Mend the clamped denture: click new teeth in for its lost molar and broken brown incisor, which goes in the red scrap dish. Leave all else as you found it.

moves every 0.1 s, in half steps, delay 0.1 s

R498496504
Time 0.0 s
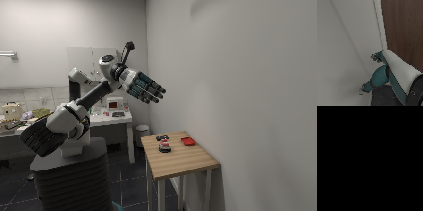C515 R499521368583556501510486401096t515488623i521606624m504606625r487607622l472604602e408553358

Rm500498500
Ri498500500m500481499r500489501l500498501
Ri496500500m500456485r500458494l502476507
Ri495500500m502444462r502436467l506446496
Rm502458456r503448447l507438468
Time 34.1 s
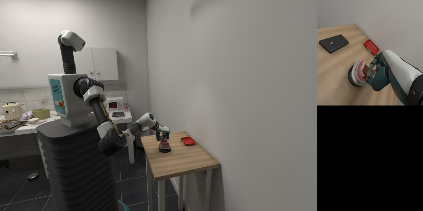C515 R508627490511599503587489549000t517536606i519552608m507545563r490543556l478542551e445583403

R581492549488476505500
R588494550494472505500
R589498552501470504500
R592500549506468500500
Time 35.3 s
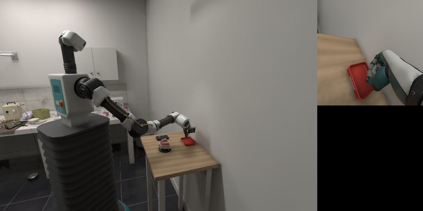C515 R555634515511598518553479582000t517536606i519552608m507545563r490543556l478542551e467586448

R500512500
Rt501505498i501494496
hold
R497494500501500499500
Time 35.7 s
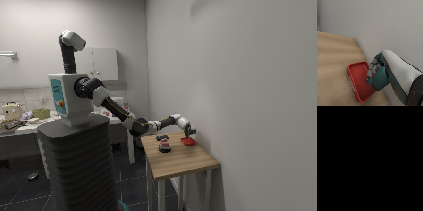C515 R556636516513597520551476583000t517536606i519552608m507545563r490543556l478542551e468585451

hold
hold
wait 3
R495494497
hold
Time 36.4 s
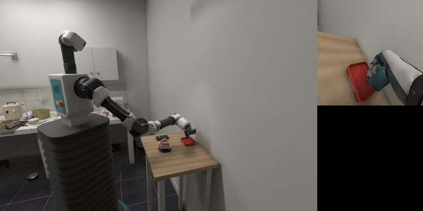C515 R556636516513597521551476582000t518536606i519552608m507545563r490543556l478542551e468585450

hold
hold
R497508500
R496520498
R496530498
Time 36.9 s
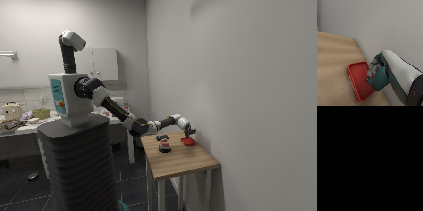C515 R556637516513597521551476583000t518536606i519552608m507545563r490543556l478542551e467586451

R497530500
R499522501500500500500
R496516501
hold
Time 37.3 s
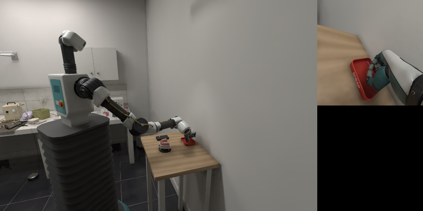C515 R556643516513597521551476583000t518536606i519552608m507545563r490543556l478542551e467586453

hold
hold
hold
Rt501504499i501496498
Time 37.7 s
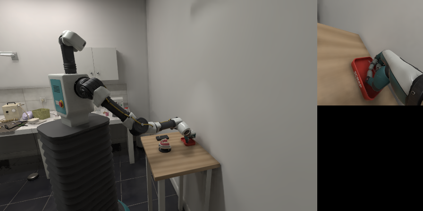C515 R556645516513597521551476583000t518536606i519552608m507545563r490543556l478542551e467586454

R497496500t500501499i500499499
Rt500499500i500501500
Rt500496500i500503500
Rt500494501i499506500
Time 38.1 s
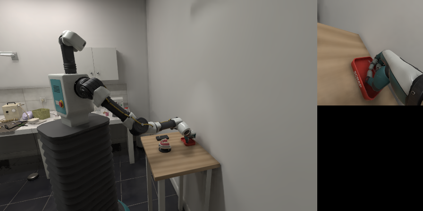C515 R556645516513597520551476583000t518535606i519553607m507545563r490543556l478542551e467586454

Ri499509500m500499505r500498504l500498504
Rt500499500m500498507r500499503l500499503
Rm500498508r500498507l501498506
Rm500500506r500499504l500499503
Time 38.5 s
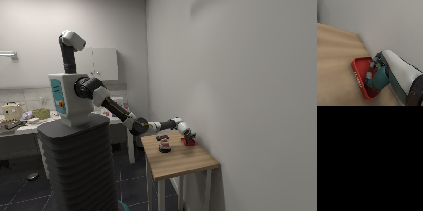C515 R556645516513597521551476583006t518531606i518562608m507543570r490542560l478540554e467586454

Rm499501504r500500504l500500503
Rr500500502l500500502
Rm500500502r500500502
Rm500500501r500500502
R497486500r500500502l500500501
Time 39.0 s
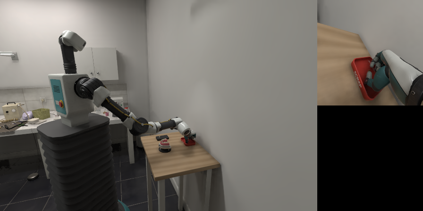C515 R556645516513597521551476583006t518532606i518562608m506543574r490541564l478540558e467586454

R494474500r500499501
R490460501499494501500r500499501
R481456503497486503500l501500501
R461456511494476503500
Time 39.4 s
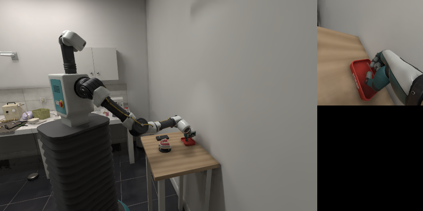C515 R555640516512597520549477584006t518532606i518562608m506543574r490540566l478540559e467586452

R437464516493466504500
R415470522491456505500
R405476526491452505500
R399482528493450504500
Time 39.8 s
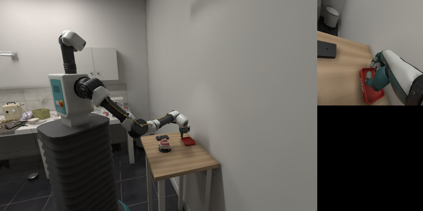C515 R542633519505598517527482595006t518532606i518562608m506543574r490540566l479540560e467586447

R395486529494448503500
R394490528494446503500
R395492529496446501500
R402496528496450501500
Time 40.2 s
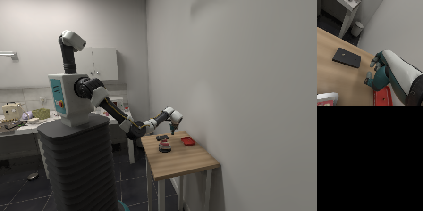C515 R521631525499599513491487599006t518532606i518562608m506543574r490540566l479540560e464588446

R409498525497456500500
R422500521497462500500
R437502516499470501500
R455504513500478500500
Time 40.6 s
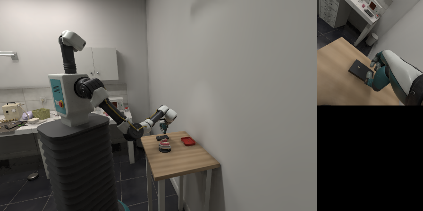C515 R503632530496599510461489591006t518532606i518562608m506543574r490540566l479540560e459593451

R470506508500486500500
hold
hold
hold
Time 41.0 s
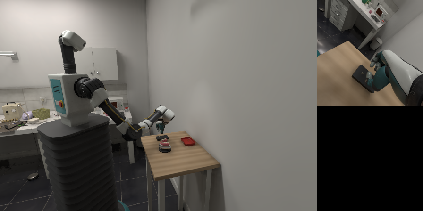C515 R499633531495599509455489589006t518532606i518562608m506543574r490540566l479540560e458595452

hold
R494514503
R493530504
R493542504
R497542503
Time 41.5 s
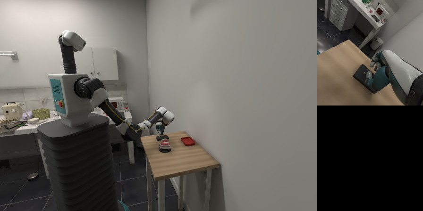C515 R499638531495599509455489589006t518532606i518562608m506543574r490540566l479540560e456596454

R499534501
R497522500
R497510500
hold
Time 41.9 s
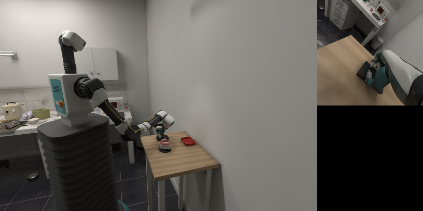C515 R499644531495599509455489589006t518532606i518562608m506543574r490540566l479540560e455597455

hold
hold
Rt500500501
hold
R500498500
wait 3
Rt499504500i500495500
R497498500500498500500
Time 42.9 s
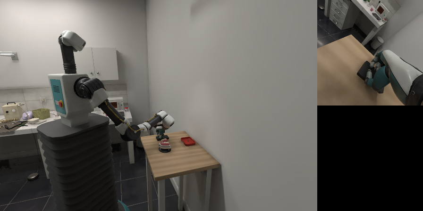C515 R499644531495599509455490589004t518533606i518561608m506543574r490540566l479540560e455597456

Rt500504500
Ri500495500
Ri501495500
Rt500496500i501495500
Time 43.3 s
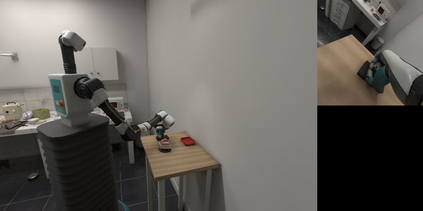C515 R499644531495599509454490588000t517537606i518556608m506543574r490540566l479540560e455597456

Rt500498500i500499500
Rt500501499i500499498m500500499r500500499l500500499
Rt500504499i500498498m500500497r500500497l500500497
hold
